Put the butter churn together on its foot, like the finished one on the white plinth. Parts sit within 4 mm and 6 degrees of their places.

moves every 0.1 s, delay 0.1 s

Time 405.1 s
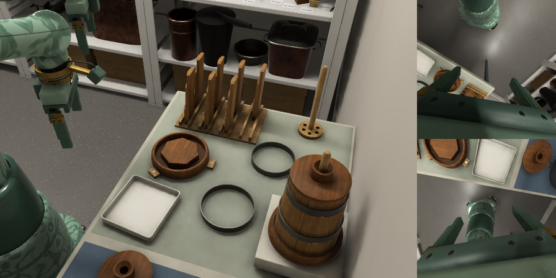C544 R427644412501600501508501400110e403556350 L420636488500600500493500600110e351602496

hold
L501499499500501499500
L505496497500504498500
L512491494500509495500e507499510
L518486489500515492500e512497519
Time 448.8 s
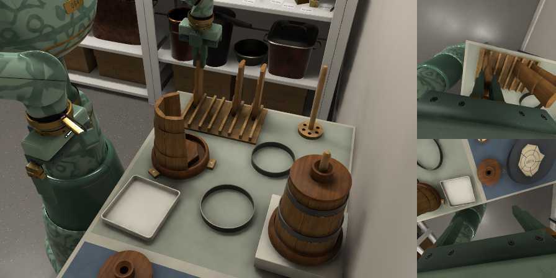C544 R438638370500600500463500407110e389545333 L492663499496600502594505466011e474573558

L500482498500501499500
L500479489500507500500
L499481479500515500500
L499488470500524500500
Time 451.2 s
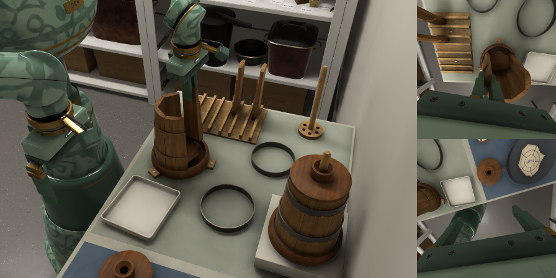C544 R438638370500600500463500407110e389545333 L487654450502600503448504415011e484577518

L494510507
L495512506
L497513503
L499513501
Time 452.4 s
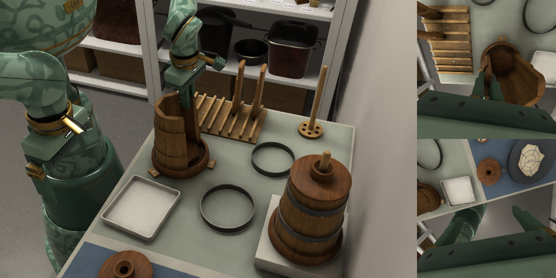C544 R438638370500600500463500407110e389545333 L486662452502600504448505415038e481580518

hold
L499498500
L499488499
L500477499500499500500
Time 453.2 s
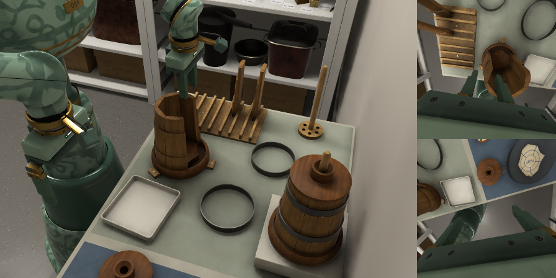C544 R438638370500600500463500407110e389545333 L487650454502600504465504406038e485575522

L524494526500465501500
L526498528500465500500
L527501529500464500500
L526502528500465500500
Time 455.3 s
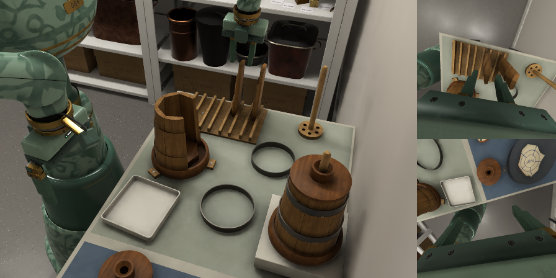C544 R438638370500600500463500407110e389545333 L522657489496600501594504467038e484571541

L499520501
L499515501
L499508500
hold
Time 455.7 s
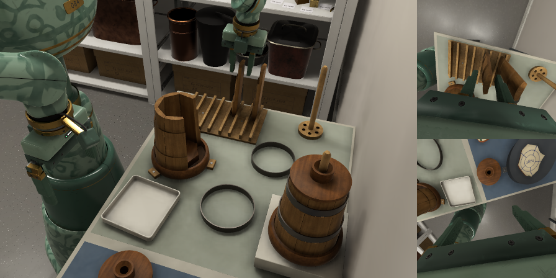C544 R438638370500600500463500407110e389545333 L522663489496600501594504467038e483574538

hold
hold
L500500500500499500462
hold
L500499500
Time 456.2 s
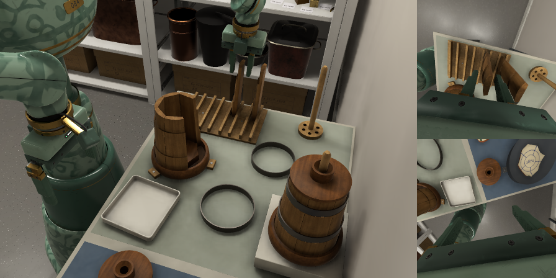C544 R438638370500600500463500407110e389545333 L522664489496600501594504467011e483574538

hold
L500498500
L500490500
L499482498500499500500
L496478489500492500500e507490503
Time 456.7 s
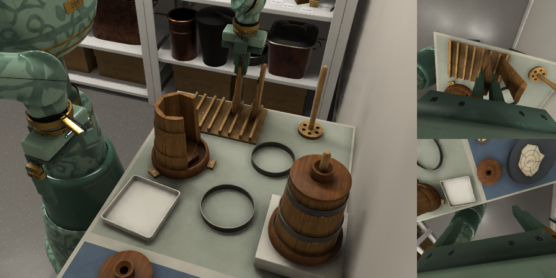C544 R438638370500600500463500407110e389545333 L522661489496600501595504468011e483573540

L493480479500483501500
L490486472500473501500
L489493469500467500500
L488498469500464500500
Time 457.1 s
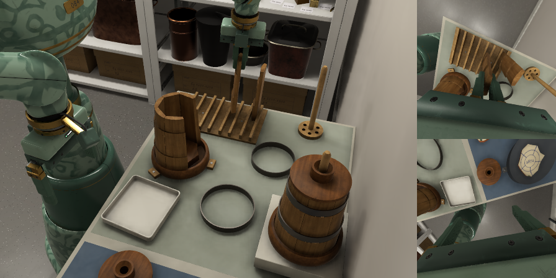C544 R438638370500600500463500407110e389545333 L519654480495600500600505496011e486572536

L489500473500463500500
L489500475500463500500
L489499476500463500500
L489499476500463500500
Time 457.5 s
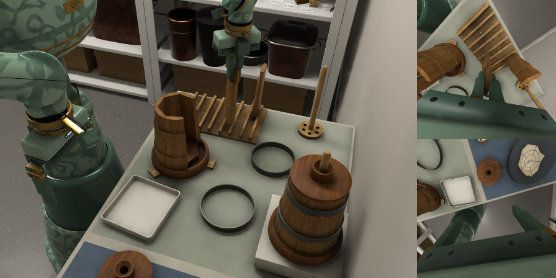C544 R438638370500600500463500407110e389545333 L514654469496600498588504547011e485574530

L489500477499463500500
L487500478499463500500
L487500478500463500500
L487500478500463500500
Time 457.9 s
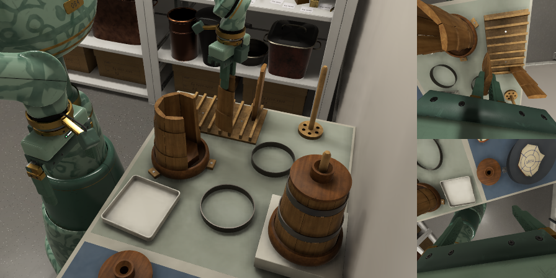C544 R438638370500600500463500407110e389545333 L509654459498600496552505586011e484577524

L487500478500463500500
L485499478500463500500
L484499479500463500500
L483500478499463500500
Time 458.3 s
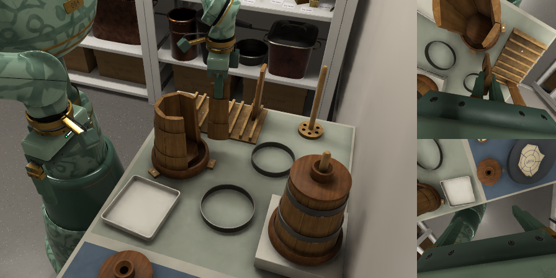C544 R438638370500600500463500407110e389545333 L503654450500600496501504600011e481579518

L482500477499463500500e494506483
L479500477500463500500
L477500476500464500500
L479500479500471500500
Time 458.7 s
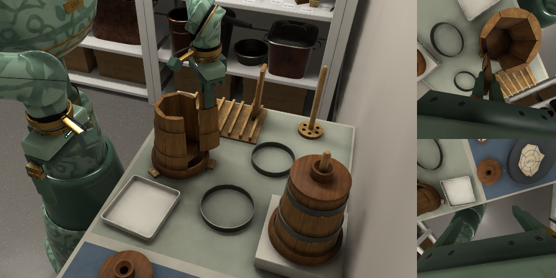C544 R438638370500600500463500407110e389545333 L496654440502600496450505586011e478582510

L482499484500479500500
L489499492500488500500
hold
hold
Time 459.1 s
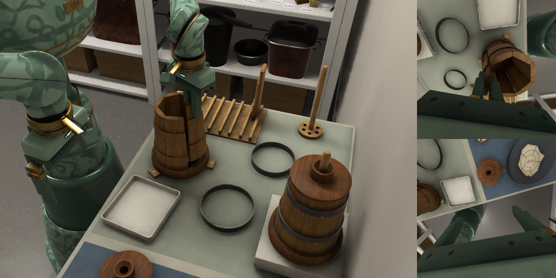C544 R438638370500600500463500407110e389545333 L489654434503600497429505570011e475584506

L500499500
hold
hold
hold
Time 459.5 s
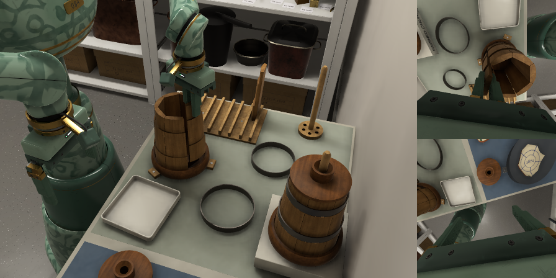C544 R438638370500600500463500407110e389545333 L490654434503600497429505570011e475584506

L497505498
L495510495500499500500
L495513495
L497513498
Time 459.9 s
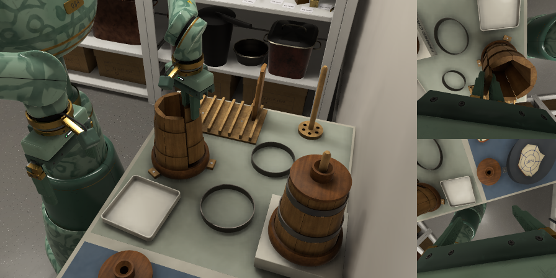C544 R438638370500600500463500407110e389545333 L488657433503600497428504570011e473585504

L499513500
L500511500
L500506500
hold
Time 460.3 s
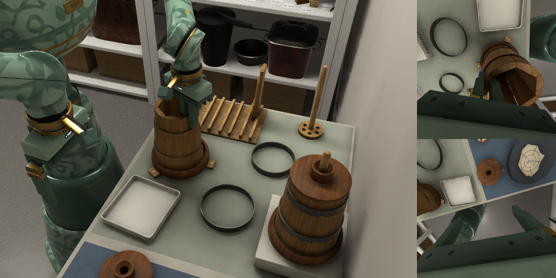C544 R438638370500600500463500407110e389545333 L488662433503600497428504570011e472586502

hold
hold
hold
L500501501500500500527
hold
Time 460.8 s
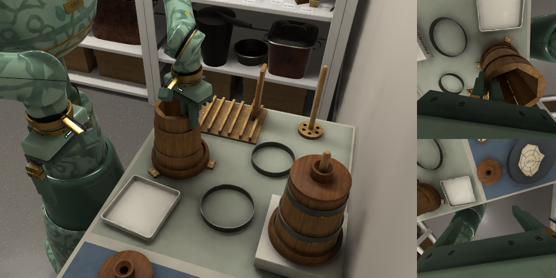C544 R438638370500600500463500407110e389545333 L488662433503600497428504570026e472586502

L500500500
hold
L500489500
L499472501
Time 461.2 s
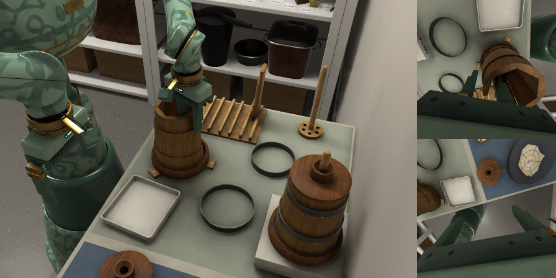C544 R438638370500600500463500407110e389545333 L488661433503600497428504570038e472586503

L502463505500498500500e514491512
L508469511501495501500e515490514
L520480521502493501500
L531491533502492502500
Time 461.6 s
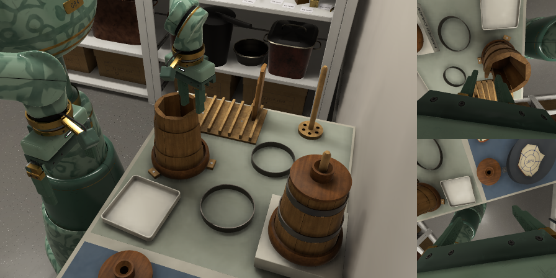C544 R438638370500600500463500407110e389545333 L492649437503600498424503565038e478582509

L538497540501491502500
L539499542501490502500
L539500543501490501500
L539502542501491501500
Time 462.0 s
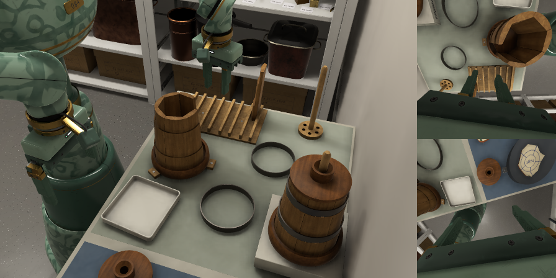C544 R438638370500600500463500407110e389545333 L508648454500600500416500554038e482579521

L540503542501491502500
L539504541501490502500
L539505542501490501500
L538505541501491501500
